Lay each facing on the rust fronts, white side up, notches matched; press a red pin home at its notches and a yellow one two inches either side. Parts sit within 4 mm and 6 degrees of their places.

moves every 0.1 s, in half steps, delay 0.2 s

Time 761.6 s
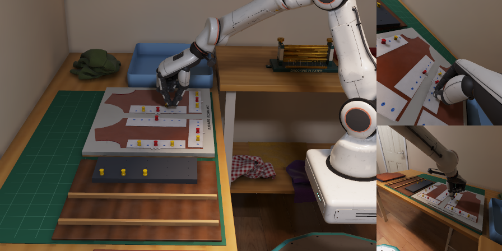C527 R490681650497599512400497500000t521557676i524577678m509562604r486557592l470555584e600572593

R502450500t500493500
R502466500
R502482500
hold
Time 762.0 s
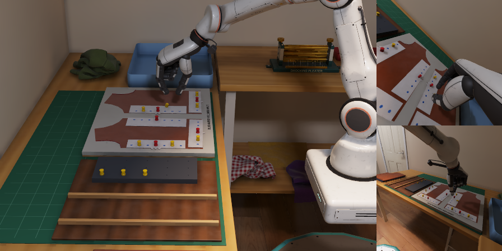C527 R490671650497599512400497500008t521545676i522587678m509562605r486557594l470555585e603571591

hold
R500498498
Rt499497501i499506502
Rt499482503i498523504
Rt500461503i498544502
Rt501452500i499549498
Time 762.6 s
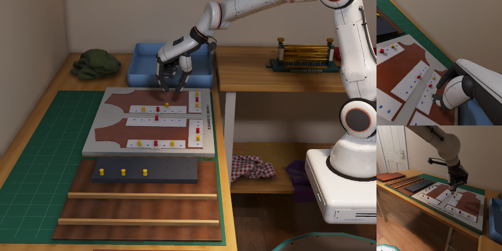C527 R490670650497599512400497500012t521543677i521590679m509562605r486557594l470555585e603571591

Rt501462497i501535495
Rt501476495i502519496
Rt500489497
hold
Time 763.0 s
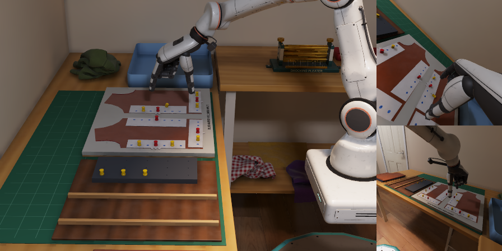C527 R489670650497599512400497500089t522492678i521643677m509562605r486557594l470555585e603571591

hold
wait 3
R502496500t500501501i500492502
R502496502t500507502i500487502
R500494504t500512501i500483501
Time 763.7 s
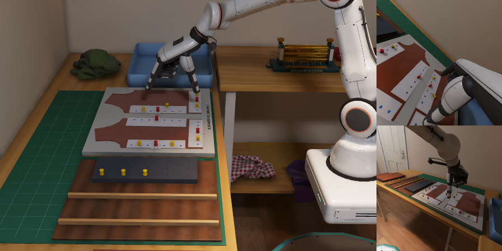C527 R490670650497599512400497500099t521484675i522647677m509562605r486557594l470555585e603571591

R500496504498500500500t500514501i500488500
R499496506i499489500
R499496508i499488500
R497496506t500503498i500488500
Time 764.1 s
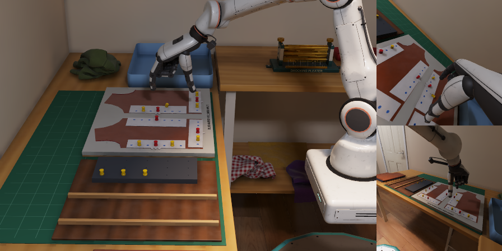C527 R489669651497599511400497500074t521500678i522628678m509562605r486557594l470555585e603571592

R497496508498500500500t500508499i500489499
R499498510t500511500i500488490
R499498510498502500500t500512500i501488483
R497496510t500512500i502489481
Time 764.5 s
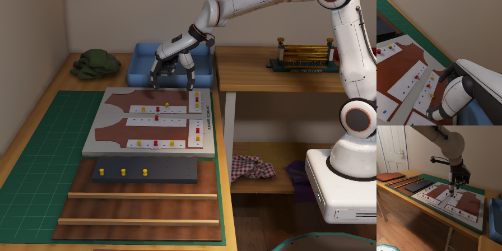C527 R488669653497599510400497500058t521508676i521611676m509562605r486557594l470555585e601572593

R497496512498500500500t500511496i502490488
R499500512t500510491i502490495
R496502514498500500500t500511483i501491499
R497506512t502510482i501495500
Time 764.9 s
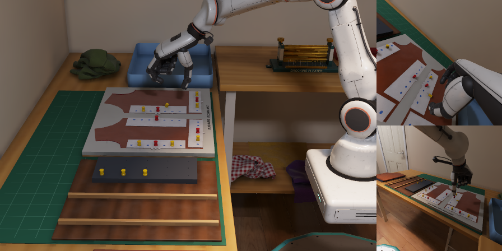C527 R487669655498600509400498501035t522523673i524596657m509562605r486557594l470555585e600573595

R497510510498502500500t502511487i501495500
R497512508496502500500t502510494
R499512508t501508499
R499514508498500500500t501506500
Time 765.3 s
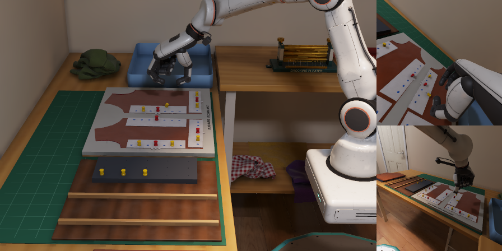C527 R486671658498600506400498502018t524536655i525589657m509562605r486557594l470555585e597574597

R499514506498500500500t500503500
R499516506498502500500t500503500
R500516504498502500500t500499500
R500516504496500500500t500502499i500496499m500500499r500500499l500500499
